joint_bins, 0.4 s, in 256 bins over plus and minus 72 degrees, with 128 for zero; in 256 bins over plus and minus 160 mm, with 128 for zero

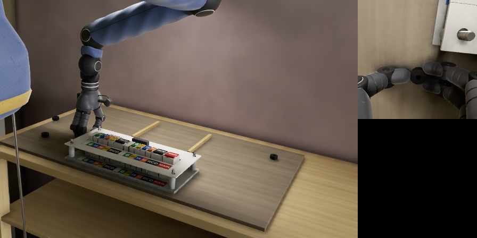R joints 83 19 -113 102 -67 -11 -6, 656 -3 15, 0 0 -100, -100 4 0, 18, tips 0 -22 158, 15 18 160, -15 18 160. Torso joints 870. Base. Camera -533 -772 598, 89 32 -33, 37 -93 8

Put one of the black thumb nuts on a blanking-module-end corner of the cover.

128 128 128 128 128 128 128 0 128 137 124 128 121 125 128 120 125 128 128 128 128
